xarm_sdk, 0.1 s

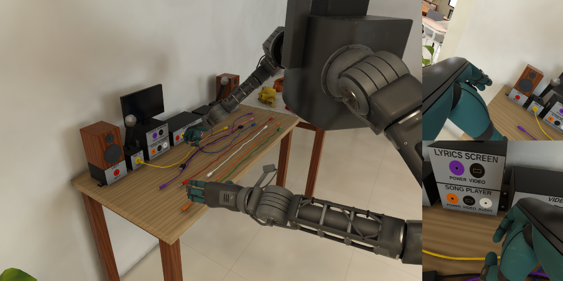R 366 -484 62, 36 29 -89, 59 -81 -2, 9, tips 17 30 106, 18 64 108, 6 43 74, -10 40 66. L 348 100 247, 9 -89 -44, -99 -2 -15, 96, tips 15 12 123, 21 -106 124, 4 -106 125, -13 -107 122. Base. Camera 447 744 726, -14 -88 -46, -99 16 -1
right.set_servo_cartesian([365.6, -484.3, 62.0, -178.5, -27.2, 35.6])
right.set_gripper_position(76)
right.move_thumb(17.4, 30.0, 106.4)
right.move_index(17.6, 63.8, 107.8)
right.move_middle(6.1, 43.3, 74.1)
right.move_ring(-10.1, 40.1, 66.2)
left.set_servo_cartesian([347.8, 100.0, 246.6, -160.9, -62.0, -105.9])
left.set_gripper_position(850)
left.move_thumb(15.1, 12.0, 123.1)
left.move_index(21.1, -105.7, 124.2)
left.move_middle(4.0, -106.2, 125.3)
left.move_ring(-12.5, -106.9, 121.5)
base.move(0.0, 0.0, 0.0)

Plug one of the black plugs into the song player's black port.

right.set_servo_cartesian([381.3, -452.2, 59.1, -178.9, -27.5, 51.3])
right.set_gripper_position(80)
right.move_thumb(17.5, 29.8, 106.4)
right.move_index(17.6, 63.3, 107.6)
right.move_middle(6.0, 43.4, 74.3)
right.move_ring(-10.1, 40.0, 66.2)
left.set_servo_cartesian([348.0, 99.9, 246.8, -160.9, -62.1, -105.9])
base.move(0.0, -0.1, 0.0)
